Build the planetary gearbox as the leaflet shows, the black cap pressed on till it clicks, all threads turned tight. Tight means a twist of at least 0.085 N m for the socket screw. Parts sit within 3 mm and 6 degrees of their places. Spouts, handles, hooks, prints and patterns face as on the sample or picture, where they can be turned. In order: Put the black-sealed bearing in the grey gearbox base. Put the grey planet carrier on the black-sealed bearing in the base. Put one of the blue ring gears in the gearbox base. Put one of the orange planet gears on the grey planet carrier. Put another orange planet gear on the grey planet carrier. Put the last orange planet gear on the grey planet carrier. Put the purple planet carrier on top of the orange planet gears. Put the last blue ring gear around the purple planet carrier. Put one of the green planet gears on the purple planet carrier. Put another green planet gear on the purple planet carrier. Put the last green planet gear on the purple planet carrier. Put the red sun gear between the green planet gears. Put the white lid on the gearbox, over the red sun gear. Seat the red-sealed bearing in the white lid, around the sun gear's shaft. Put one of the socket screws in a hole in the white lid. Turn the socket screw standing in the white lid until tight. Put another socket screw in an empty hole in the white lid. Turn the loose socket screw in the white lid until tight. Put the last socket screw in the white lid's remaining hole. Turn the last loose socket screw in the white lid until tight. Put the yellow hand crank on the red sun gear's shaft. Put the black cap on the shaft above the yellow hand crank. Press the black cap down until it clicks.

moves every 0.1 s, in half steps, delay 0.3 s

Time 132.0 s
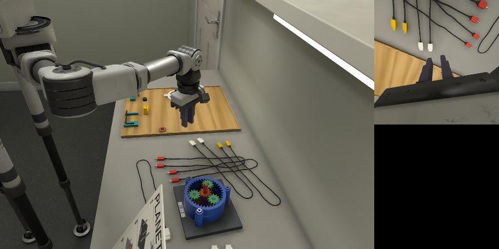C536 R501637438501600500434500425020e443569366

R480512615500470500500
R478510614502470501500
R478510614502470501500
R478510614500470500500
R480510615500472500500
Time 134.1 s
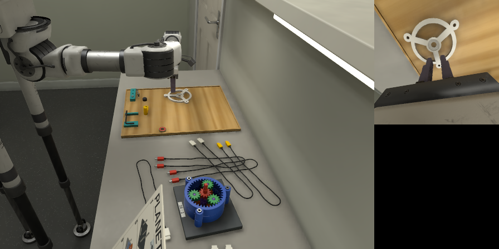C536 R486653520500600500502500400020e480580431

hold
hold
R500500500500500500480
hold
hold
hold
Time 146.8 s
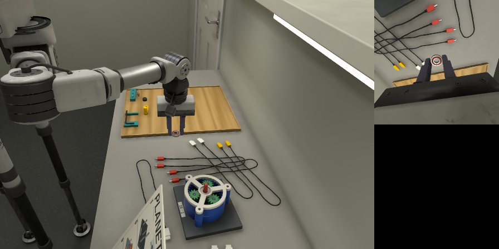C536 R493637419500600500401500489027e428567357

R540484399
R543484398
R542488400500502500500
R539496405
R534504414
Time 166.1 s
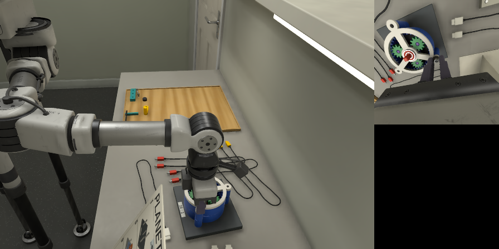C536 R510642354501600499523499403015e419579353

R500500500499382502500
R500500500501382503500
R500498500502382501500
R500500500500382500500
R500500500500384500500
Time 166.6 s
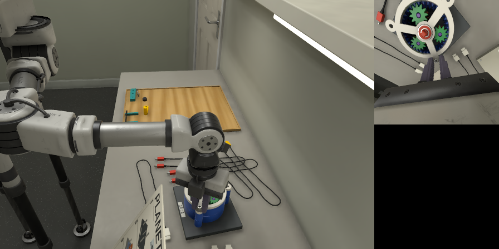C536 R510642354500600499596499471015e419580353

R500500500499384502500
R500500500499382502500
R500500500499398502485
R500500500500474500500
R500500500500560500500e500508500
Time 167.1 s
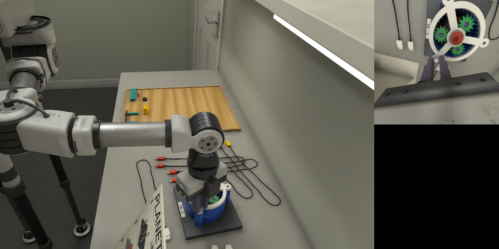C536 R510642354500600499574500568015e419580353

R500500500501608498500
R500500500501618498500
R500500500501618498500
R500500500500616500500
R500500500500616500500
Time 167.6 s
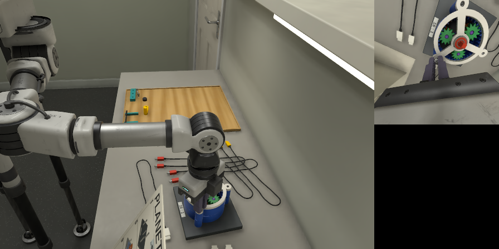C536 R510642354500600499573501569009e419581353

R500500500501618498500
R502500501501618498500
R502500501501618498500
R502500501499616497500
R502500501499616497500
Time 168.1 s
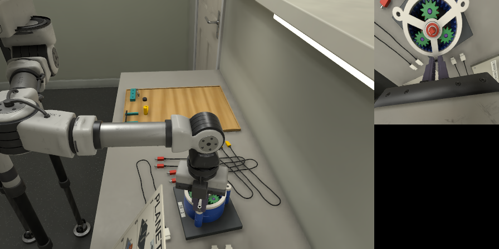C536 R510642354500600499596500472009e419580353

R502500501501618498500
R503500499501618498500
R503500499501618498500e500502500
R503500499498618499500
R503500499498618499500
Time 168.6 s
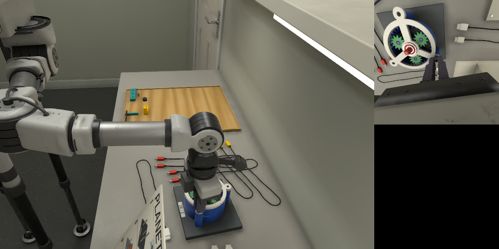C536 R510642354500600499524499403009e419579353

R503500499499616497500
R503500499499616497500
R504500497499618497500
R502500496501618498500e498504499
R502500496501602498510
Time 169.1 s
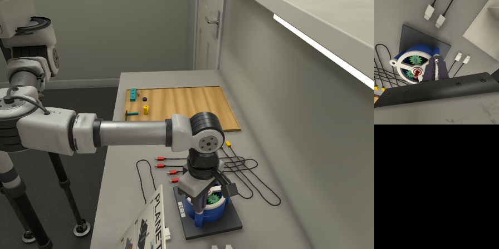C536 R510642354500600499429499430008e419579353

R501500498498526499507
R501500498498440499500
R501500498500392500500
R501500498500382500500
R500500500499382502500
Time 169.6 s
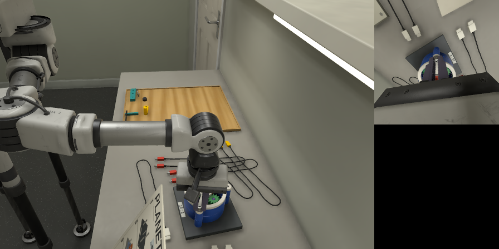C536 R510642354500600499400500502008e419579353

R500500500497382501500
R500500500500382500500
R500500500500384500500
R500500500500384500500
R500500500499382502500
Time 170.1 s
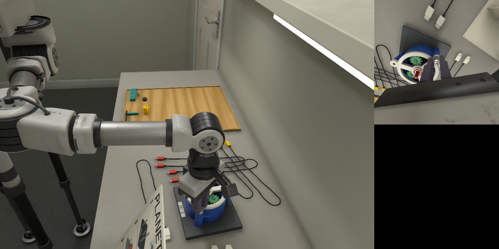C536 R510642354500600499444499417015e419579353

R500500500499382502500e500510500
R500500500499382502500
R500500500500384500500
R500498500500384500500
R500500500499382502500
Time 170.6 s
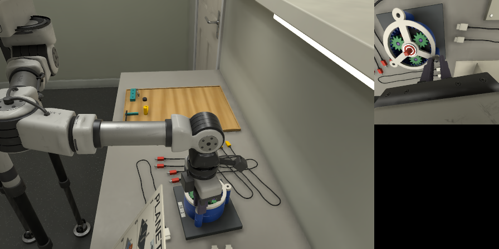C536 R510642354500600499543499410015e419580353

R500500500499382502500
R500500500499382502500
R500500500501384503500
R500500500501384503500
R500500500499382502500
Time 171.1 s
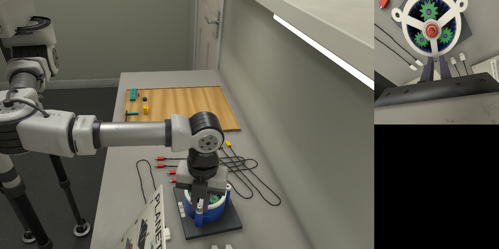C536 R510642354501600499600499491015e419580353

R500500500500382500500
R500500500500390500500
R500500500500430500500
R500500500500472500500
hold
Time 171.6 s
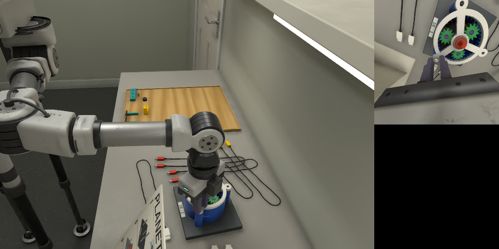C536 R510642354500600499558501582015e419580353

hold
R500500500500546500485
R500500500500592500500e500508500
R500500500500616500500
R500502500500616500500
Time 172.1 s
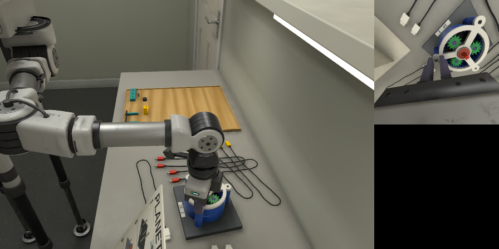C536 R510642354501600499530500595015e419580352

R500500500501616498500
R500500500501618498500
R500500500501618498500
R500500500500618500500
R500500500500618500500
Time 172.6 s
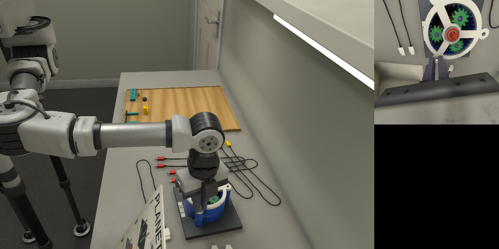C536 R510642354500600499594500534009e419581353

R500500500500618500500
R500500500499616497500
R503500499499616497500
R503500499501618498500
R503500499500618500500
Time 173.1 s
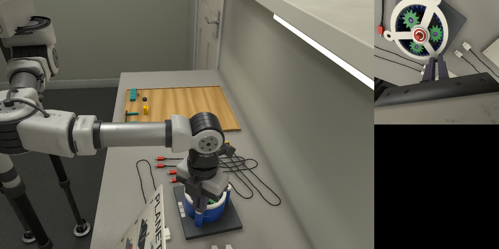C536 R510642354500600499576500435009e419580353

R503500499500618500500
R501500498499616497500e498502499
R501500498499616497500
R501500498499618497500
R501500498500618500500
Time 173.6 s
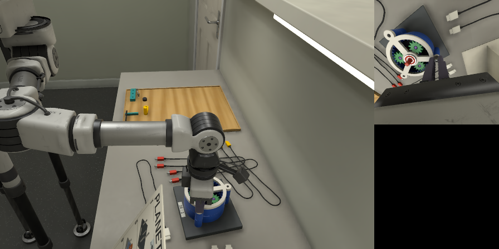C536 R510642354499600500483499401009e420579353

R501500498501618498500
R501500498501618498500
R501500498498602499510e500500500
R501500498498524499506
R501500498500440500500
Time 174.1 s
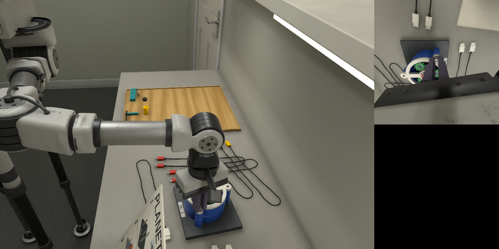C536 R510642354500600500406500465009e419578353

R501500498500394500500
R501500498499382502500
R500500500499380502500
R500500500499382502500
R500500500500384500500
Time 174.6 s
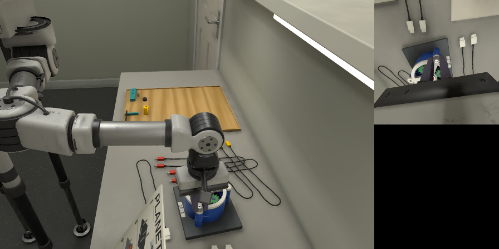C536 R510642354500600499406500466015e419579353

R500500500500382500500
R500500500500382500500
R500500500500382500500
R500500500500384500500
R500500500499384502500
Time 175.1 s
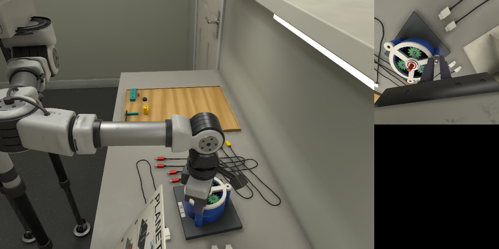C536 R510642354500600499482499402015e419579353

R500500500499382502500
R500500500499382502500
R500500500500382500500e498508499
R500500500500382500500
R500500500499384502500
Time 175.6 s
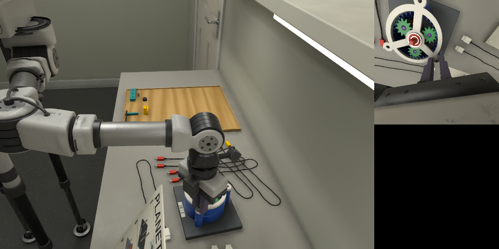C536 R510642354500600499576499435015e419579353

R500500500499384502500
R500500500499382502500
R500500500501382503500
R500500500499382502500
R499502502500390500500
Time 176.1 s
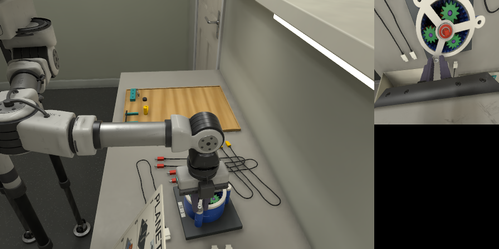C536 R510642354500600499595500532015e419580353

R500500500500430500500
R500500500500472500500
hold
hold
R500500500500546500485
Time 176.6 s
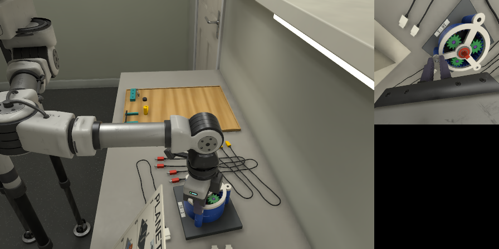C536 R510642354501600499532501595015e419581352

R500500500500592500500
R500500500500616500500e500506500
R500500500501618498500
R500500500501618498500
R500500500501612498500
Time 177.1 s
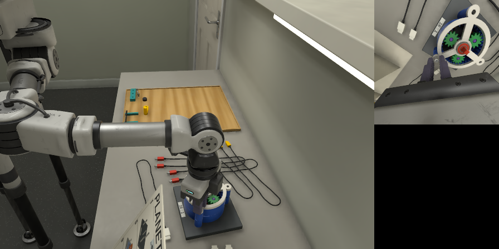C536 R510642354500600499557501582015e419580353

R500500500500586500500
R500500500501558498500
R500500500501542498500
R500500500500540500500
R500500500500538500500
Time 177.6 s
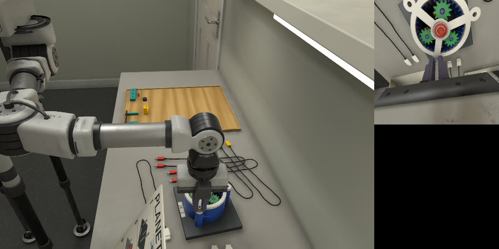C536 R510642354500600499600500501009e419581353

R500500500500544500500
R500500500500570500500
R502500501500598500500
R502500501501612498500
R502500501499616497500
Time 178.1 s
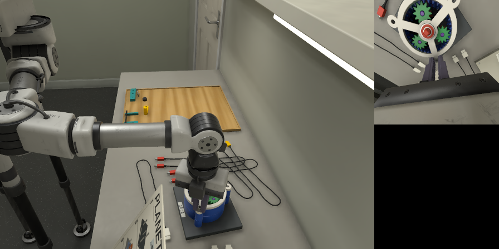C536 R510642354500600499593500464009e419581353

R503500499499616497500
R503500499501618498500
R503500499501618498500
R503500499499618497500
R503500499499618497500
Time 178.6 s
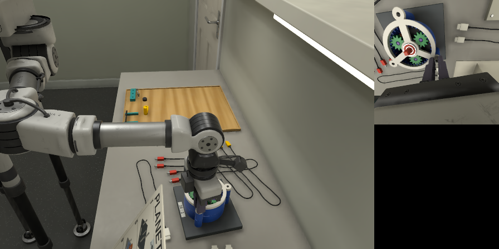C536 R510642354500600499525499403009e419580353

R503500499499618497500
R501500498501616498500
R501500498501616498500
R501500498501618498500e498506499
R501500498500602500510
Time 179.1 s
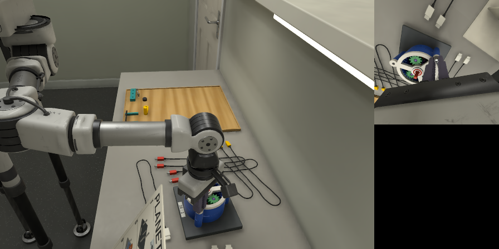C536 R510642354500600499428499430009e419579353

R501500498500526500506
R501500498498446499500
R501500498498424499500
R501500498500440500500
R500500500500456500500
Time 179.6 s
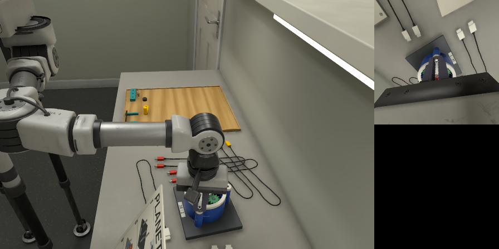C536 R510642354500600500400500502009e419579353

R500500500500460500500
R500500500500460500500
R500500500499456502500
R500500500499430502500
R500500500500402500500
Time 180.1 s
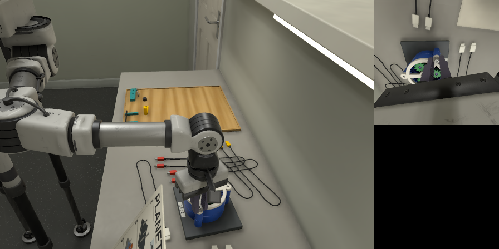C536 R510642354501600499412500453015e419579352

R500500500500388500500
R500500500500384500500
R502500501499382502500
R500500500499382502500
R500500500499382502500
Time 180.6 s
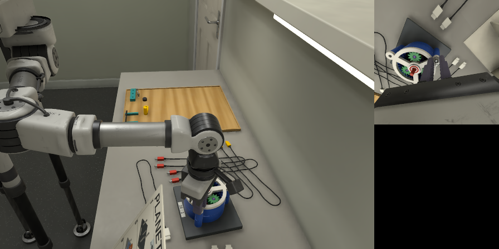C536 R510642354500600499462499407015e419579353

R500500500500384500500
R500500500500384500500e498508499
R500500500499382502500
R500500500499382502500
R500498500499382502500
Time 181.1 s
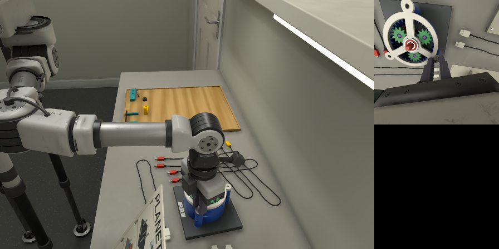C536 R510642354500600499561499421015e419579353

R500500500501384503500
R500500500501384503500
R500500500500382500500
R498500499500382500500
R500500500499382502500
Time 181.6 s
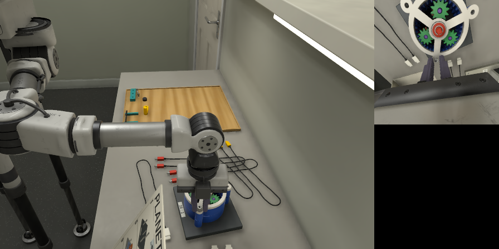C536 R510642354500600499599500512015e419580353

R501500503499390502500
R500500500500430500500
R498500499500472500500
R500500500
hold
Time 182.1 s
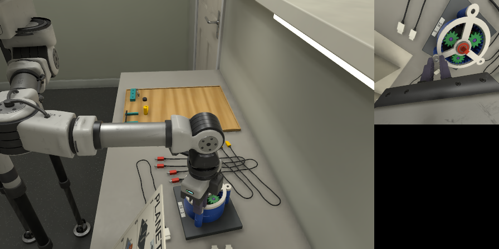C536 R510642354500600499541501591015e419580353

R500500500500508500485
R500500500500546500500
R500500500500588500500e500506500
R500500500501612498500
R500500500501618498500
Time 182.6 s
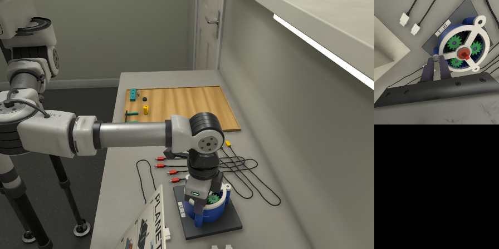C536 R510642354500600499531501595015e419580353

R500500500501618498500
R500500500500618500500
R500500500501616498500
R500500500501616498500
R500500500501618498500
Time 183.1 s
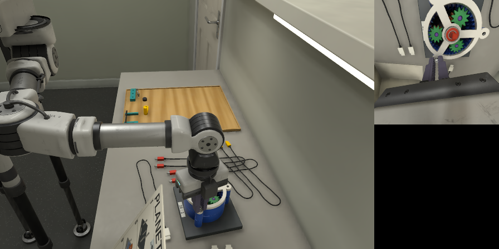C536 R510642354500600499594500533009e419581353

R502500501500618500500
R502500501501618498500
R502500501499618497500
R503500499499618497500
R503500499501616498500
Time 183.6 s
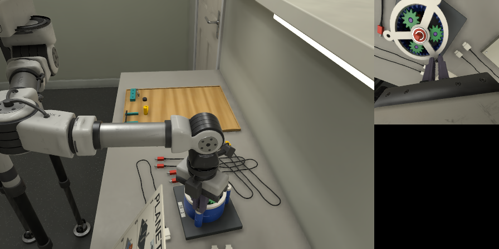C536 R510642354500600499576500435009e419580353

R503500499501616498500e500504500
R503500499501618498500
R503500499498618499500
R503500499498618499500
R501500498499616497500
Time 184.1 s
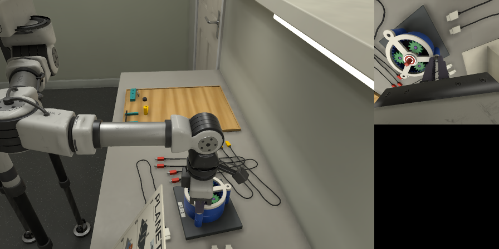C536 R510642354500600499483499401009e419579353

R501500498499616497500
R501500498501618498500
R501500498501604498510
R501500498500526500506e500504500
R501500498500440500500
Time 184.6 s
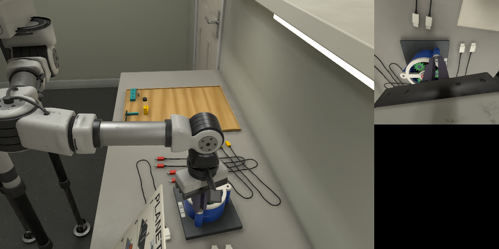C536 R510642354500600499407500464009e419579353

R501500498499392502500
R501500498497382501500
R500500500500382500500
R500500500500382500500
R500500500500382500500
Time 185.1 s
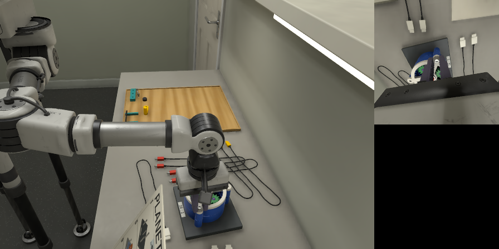C536 R510642354500600499406500466015e419579353

R500500500500382500500
R500500500499384502500
R500500500499384502500
R500500500499382502500
R500500500500382500500
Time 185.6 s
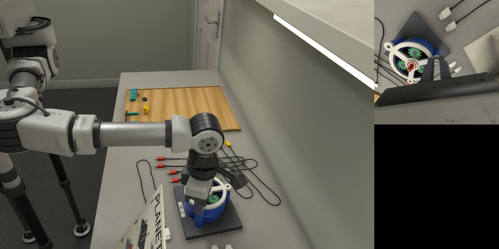C536 R510642354500600499482499402015e419579353

R500498500500382500500
R500498500500384500500e498506499
R500500500499384502500
R500502500499382502500
R500500500499382502500
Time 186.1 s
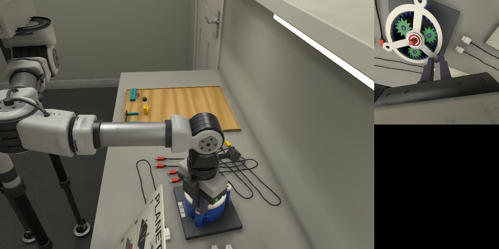C536 R510642354500600499576499435015e419580353

R500500500499382502500
R500500500501382503500
R500500500501382503500
R500500500500384500500
R500500500500392500500
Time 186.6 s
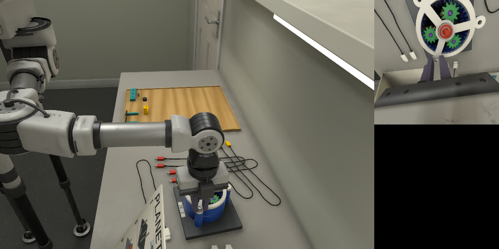C536 R510642354500600499595500532015e419580353

R500500500500430500500
R499500502500470500500
hold
hold
R500500500500548500485
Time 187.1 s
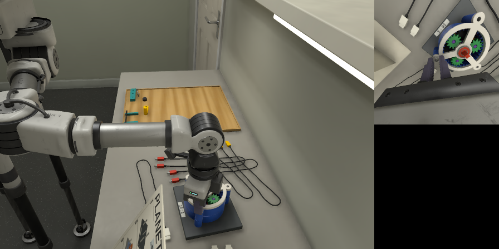C536 R510642354500600499532501595015e419580353

R500500500500594500500e500506500
R500500500500616500500
R500500500500616500500
R501502498501616498500
R501502498501618498500
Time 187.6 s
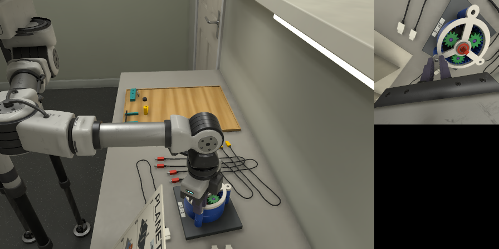C536 R510642354500600499557501582015e419581352

R501502498501618498500
R501502498500618500500
R501502498500618500500
R501502498499618497500
R501502498499616497500
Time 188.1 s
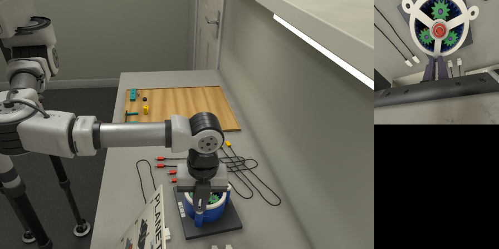C536 R510642354500600499600500492008e419581353

R501502498501616498500
R501502498500618500500e502502501
R501502498500618500500
R501502498498618499500
R501502498498618499500
